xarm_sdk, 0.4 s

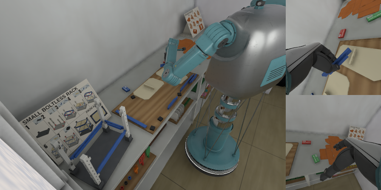R 413 -305 352, 7 40 -92, 99 -15 2, 96, tips 15 -12 123, 21 106 124, 4 106 125. L 464 206 173, -5 2 -100, -98 20 5, 10, tips 15 -32 125, 21 -58 125, 4 -56 126. Base. Camera -485 864 835, 69 -30 -65, -45 -89 -6
right.set_servo_cartesian([412.8, -305.1, 352.2, 179.0, -23.8, 81.7])
right.set_gripper_position(850)
right.move_thumb(15.1, -12.0, 123.1)
right.move_index(21.2, 105.6, 124.3)
right.move_middle(4.1, 106.3, 125.3)
left.set_servo_cartesian([463.9, 206.4, 172.7, 177.1, 0.8, -101.8])
left.set_gripper_position(89)
left.move_thumb(15.5, -31.7, 125.0)
left.move_index(20.5, -57.7, 125.2)
left.move_middle(4.5, -55.8, 126.1)
base.move(0.0, 0.0, 0.0)

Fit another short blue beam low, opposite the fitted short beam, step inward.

right.set_servo_cartesian([411.5, -301.1, 353.8, 178.9, -23.5, 81.7])
right.move_thumb(15.0, -12.0, 123.1)
left.set_servo_cartesian([462.9, 210.3, 172.7, 177.3, 0.6, -101.8])
left.set_gripper_position(0)
left.move_thumb(14.7, -45.6, 121.1)
left.move_index(20.3, -52.7, 123.5)
left.move_middle(4.7, -49.2, 123.1)
base.move(-36.1, 78.4, 5.9)
